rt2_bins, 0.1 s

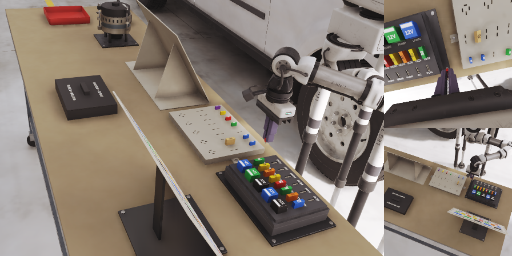R 567 123 79, 0 -1 -100, 0 -100 1, 4. Base. Camera 1222 896 687, -40 -75 -52, -90 42 9

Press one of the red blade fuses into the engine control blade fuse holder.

0 129 147 128 128 128 128 255 128 128 128
